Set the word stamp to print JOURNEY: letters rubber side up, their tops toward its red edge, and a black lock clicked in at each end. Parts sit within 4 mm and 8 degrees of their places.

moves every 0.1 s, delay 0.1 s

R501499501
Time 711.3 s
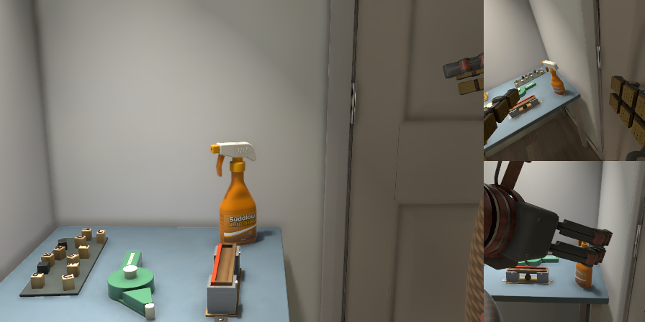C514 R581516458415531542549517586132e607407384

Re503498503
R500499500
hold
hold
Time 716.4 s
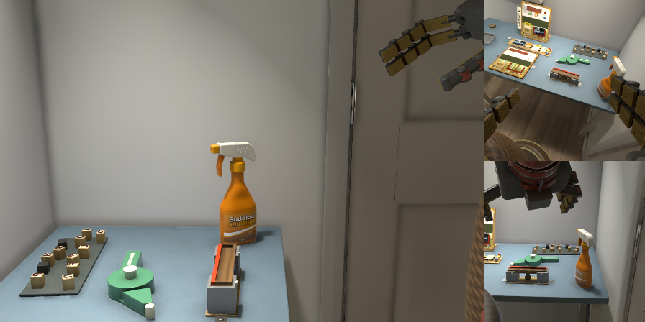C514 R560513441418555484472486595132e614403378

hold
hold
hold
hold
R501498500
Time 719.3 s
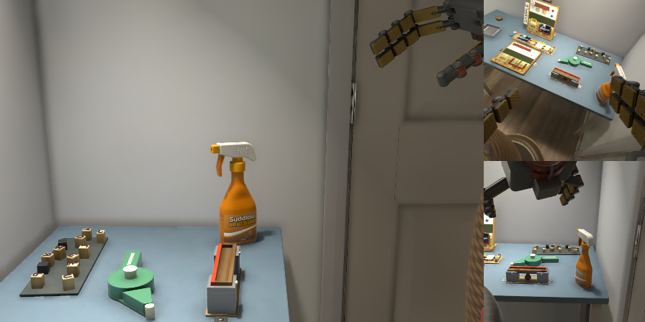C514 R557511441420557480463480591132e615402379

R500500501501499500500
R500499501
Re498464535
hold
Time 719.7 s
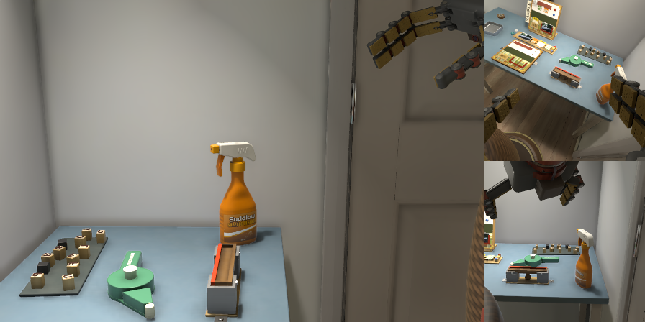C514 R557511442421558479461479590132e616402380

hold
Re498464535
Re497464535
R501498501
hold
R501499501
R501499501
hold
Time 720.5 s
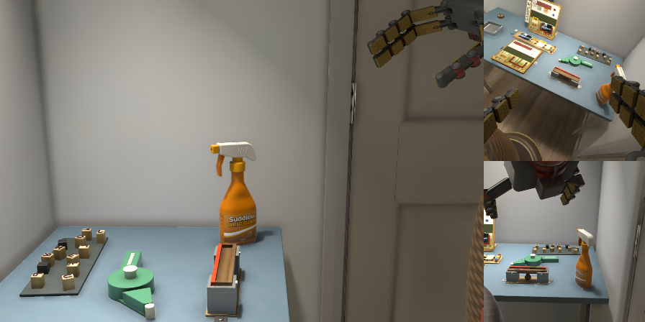C514 R557511442421558479461479590132e616402380

Re499464535
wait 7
Re498471527
hold
hold
hold
R499500502499501501500
R497502504497502502500
R493506508496503504500
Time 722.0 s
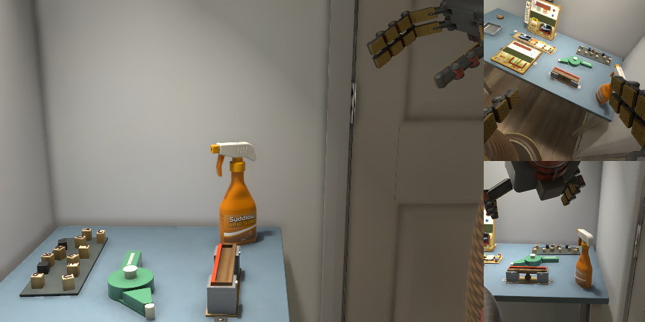C514 R556511442420557479462480590132e615402381

R489511512494505506500
R485516518492506507500
R482521523491507508500
R478528527492507508500
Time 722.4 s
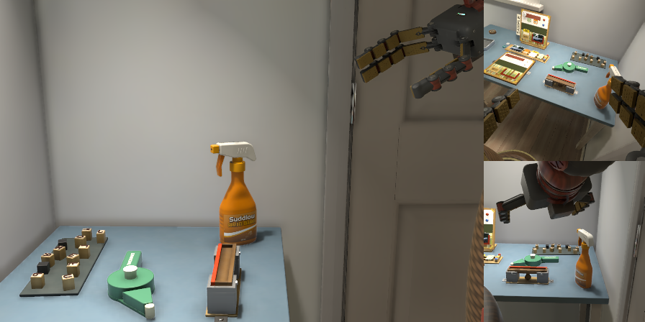C514 R551517448415548480469486594132e615404394

R501498500500500500500
R500499500500500500500
hold
hold
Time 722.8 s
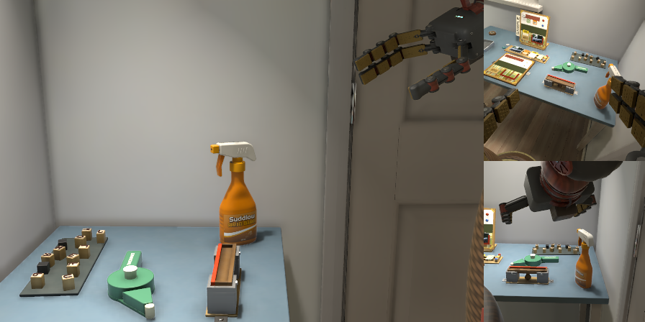C514 R551517448415548479469486594132e615404396

hold
R501498500498501501500
R501498500496502502500
R501500502492503503500
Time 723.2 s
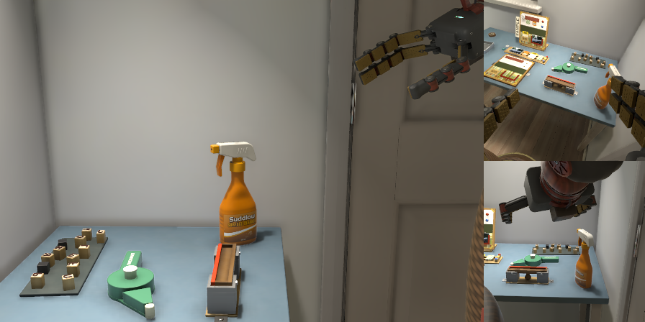C514 R552516448414547479470487595132e615404396

R501502503488504504500
R501504505484505506500
R499506507482506507500
R497509508481506507500
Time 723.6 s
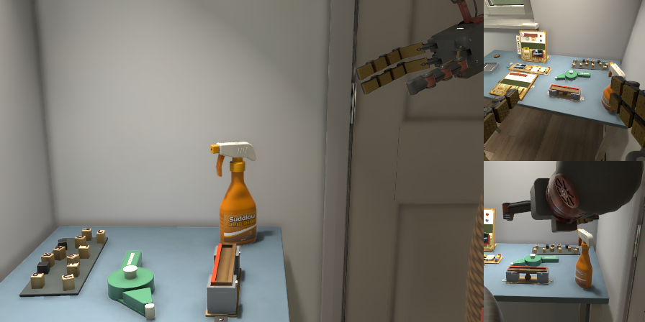C514 R552518450410537477477504597132e615406406

R495512508482506506500
R491516507483504505500
R487518504485502505500
R481520498489499503500
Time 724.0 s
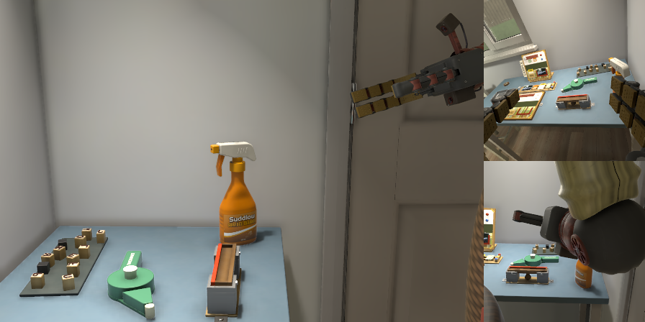C514 R548524453406522475481528594132e615414425

R476520490493496501500
R471518479498491499500
R468516470503486498500
R467515463509481498500
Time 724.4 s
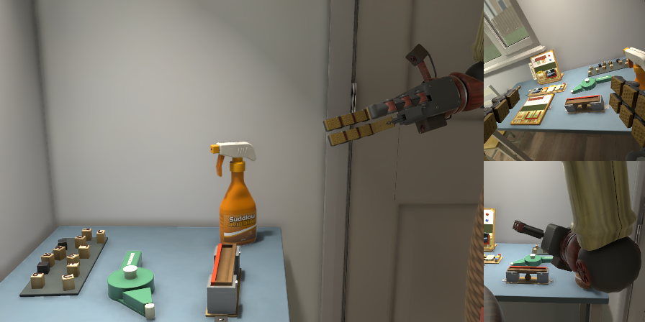C514 R537533448409518463472536589132e608423438

R469514458513478499500
R474512458516476501500
R480511462517476502500
R486510465517476503500
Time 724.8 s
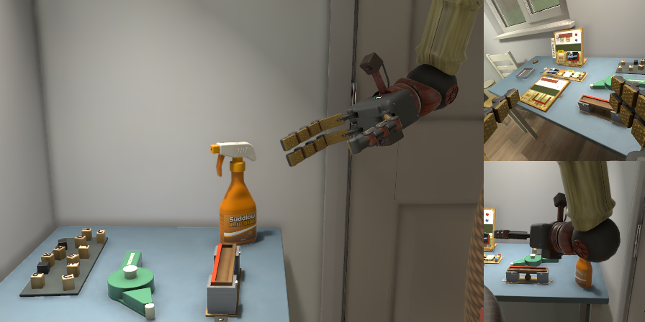C514 R523540431425528440443520580132e595425437

R490508468517476505500
R493507470517477506500
R495506473517477507500
R497505475516476507500
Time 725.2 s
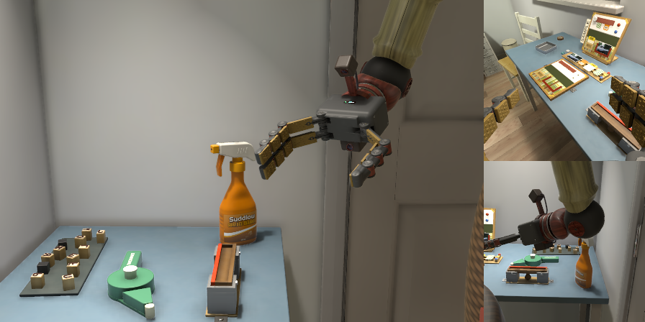C514 R519544417446540426419498558132e587425432

R497505478515476507500
R498505481515477508500
R498504484515477509500
R498503486514477509500
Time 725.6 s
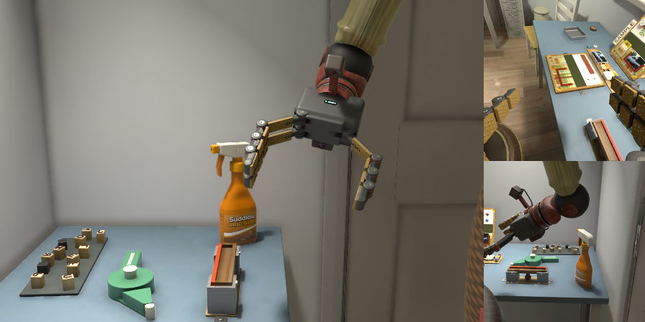C514 R517547408468553421405478524132e581424426

R497503489514477509500
R495503494513477509500
R491503498513476509500
R488504502513476509500
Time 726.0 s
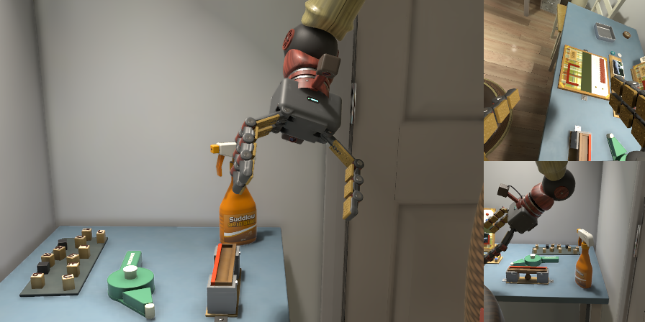C514 R514549405488566426408465484132e578422421

R485504505513477510500
R481503510513477511500
R478502514514477510500
R473502519514477510500
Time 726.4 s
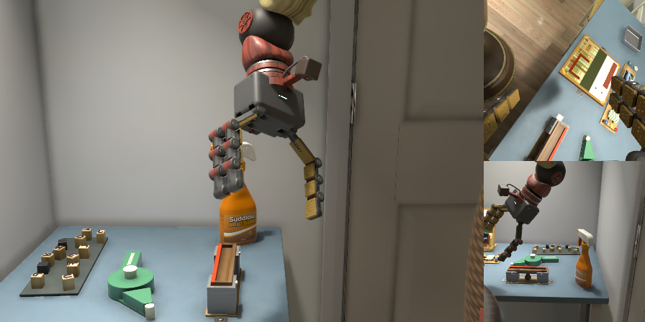C514 R507551408502579439426460446132e572423417

R468503524514478510500
R462503529514478510500
R458502533515478510500
R455501537515479509500
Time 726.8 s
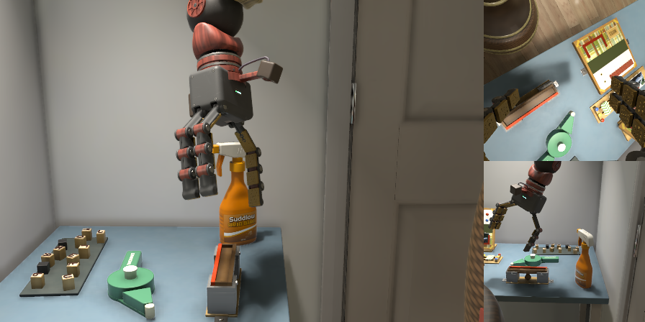C514 R492553419507590458455465418132e563425417

R454500539515480508500
R453499540514482508500
R453499540514484507500
R456498539513487506500
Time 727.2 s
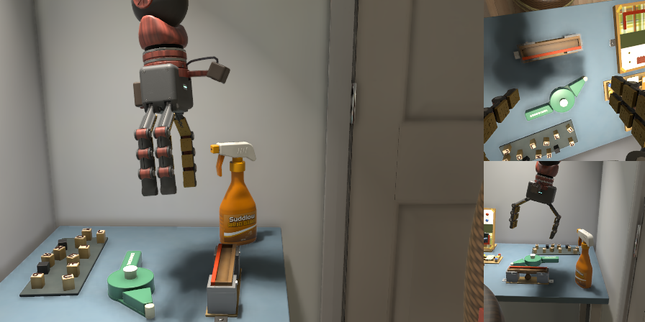C514 R471553436506598480485481403132e552430418

R460497536512489506500
R468496530510491505500
R476496524508494504500
R484497516506496503500
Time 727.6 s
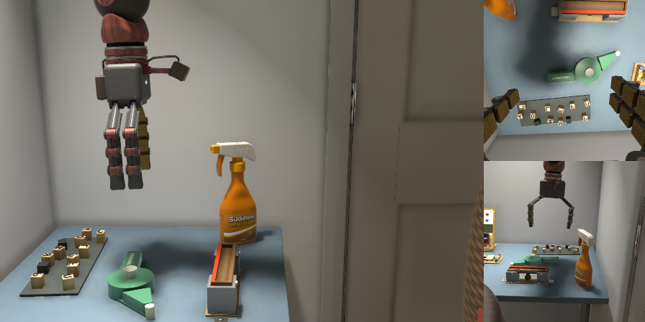C514 R455553450502600496502496400132e543437421

R491498509
R497499503502499501500
R500497501501500501500
hold
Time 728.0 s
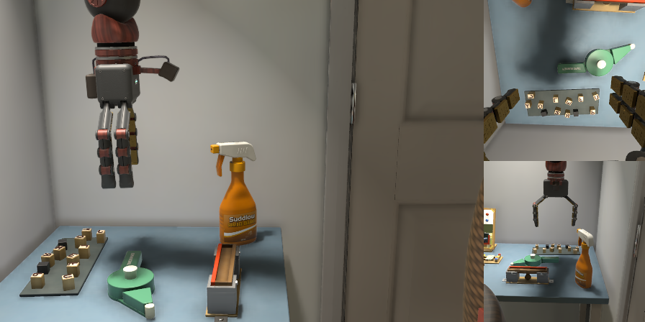C514 R451553454500600500505500400132e540439422

hold
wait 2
R501498498
R501497497
hold
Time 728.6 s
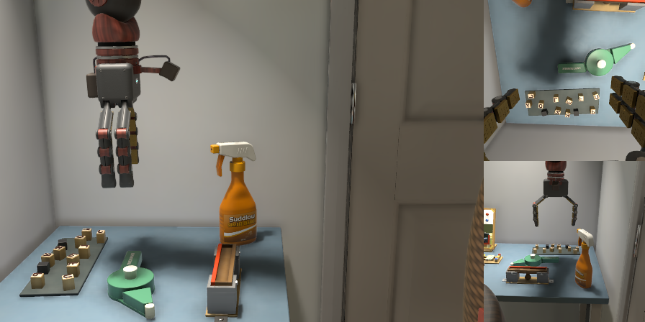C514 R451552454500600500504500400132e541439422

hold
hold
B502500500
B508498500
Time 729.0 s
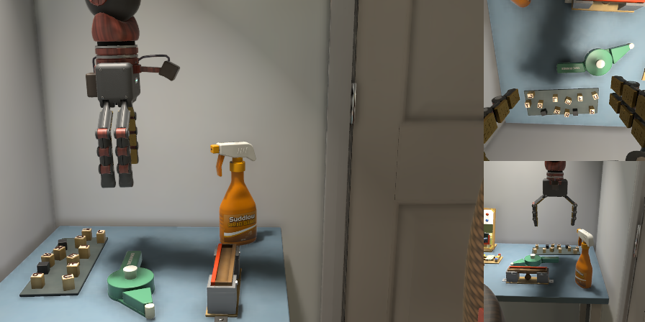C514 R451552454500600500504500400132e541438422

B517496500
B524494500
B526494500
B522495500
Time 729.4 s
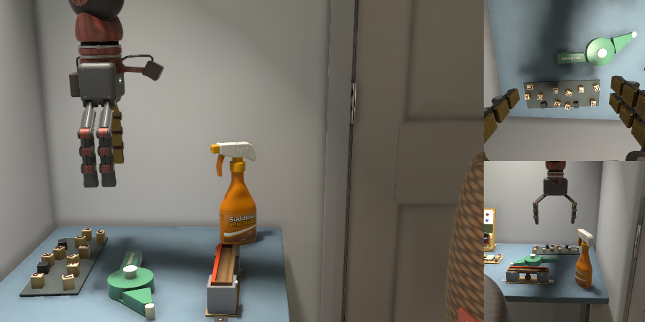C514 R443552454500600500504500400132e534439422

B513497500
hold
hold
hold
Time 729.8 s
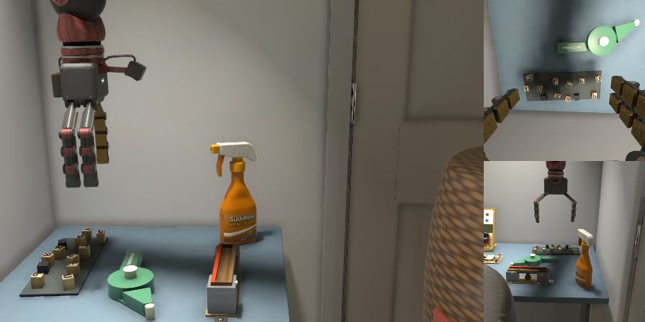C514 R438552454500600500504500400132e528438422

hold
hold
hold
hold
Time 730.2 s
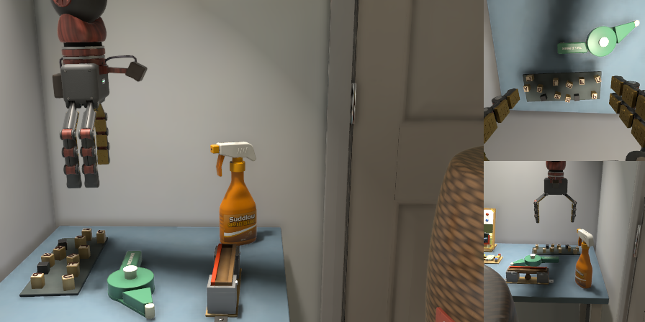C514 R438553454500600500504500400132e528439422

hold
hold
hold
R498502503500500500460
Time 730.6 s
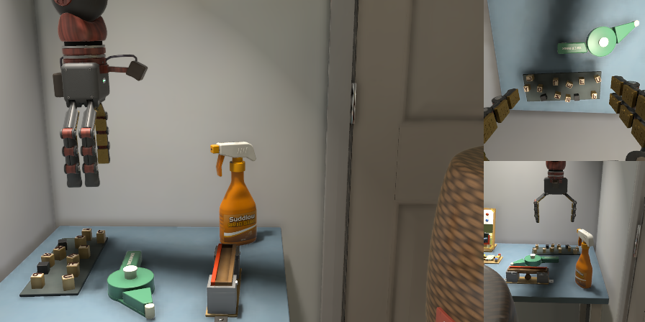C514 R438552454500600500504500400132e528438422

R494507507500499500460
R488517515500498500460e484527510
R484525521500497500500
R482531524
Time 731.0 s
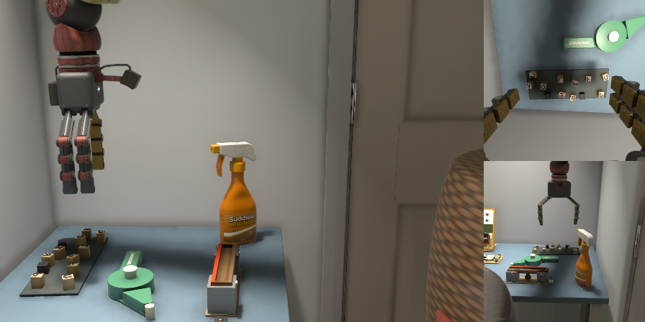C514 R434558459501600500506500400131e525443424

R480529524500498501460
R485527519500497501460
R489522515501497502460
R492513510501498502460
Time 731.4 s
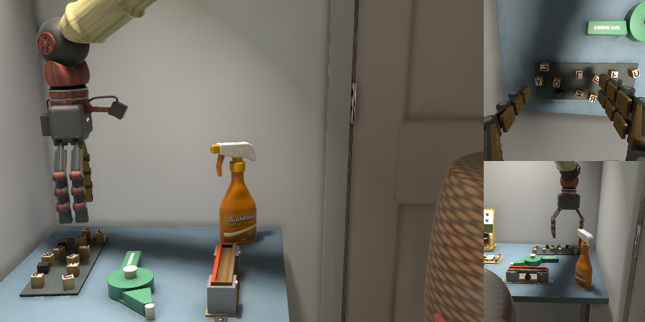C514 R426571469501600499510499401100e516459431

R497507505501499501460
R499501502501499501460
R501499500500500501460
R501498499500500500461
